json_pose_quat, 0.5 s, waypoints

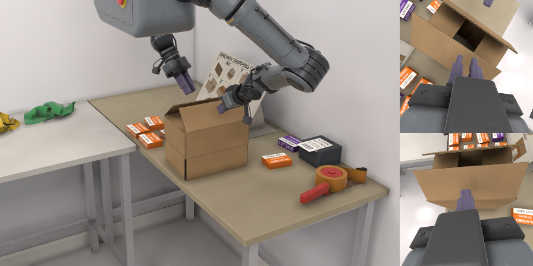R 335 105 261, -5 78 -62, 100 7 1, 0. L 308 274 284, 22 -59 -78, -94 -35 0, 18. Base. Camera -678 -1369 972, 48 77 -41, 85 -53 1
{"right": {"position": [0.335, 0.105, 0.261], "rotation": [0.314, -0.612, -0.661, -0.300], "gripper": 0.000}, "left": {"position": [0.308, 0.274, 0.284], "rotation": [0.190, 0.775, -0.537, 0.274], "gripper": 0.018}, "base": [0.000, 0.000, 0.000]}

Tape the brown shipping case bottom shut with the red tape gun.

{"right": {"position": [0.374, 0.031, 0.224], "rotation": [0.165, -0.497, -0.795, -0.305], "gripper": 0.060}, "left": {"position": [0.307, 0.252, 0.302], "rotation": [0.145, 0.851, -0.413, 0.290], "gripper": 0.094}}
